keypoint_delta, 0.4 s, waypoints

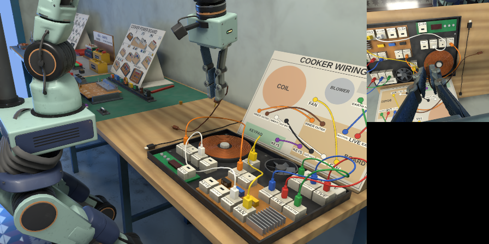R 78 230 766, 11 98 18, -69 -6 72, 11. Base. Camera 1257, 0 38 93, 100 0 0

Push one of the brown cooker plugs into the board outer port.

R511609416564469538582472526 B500500500
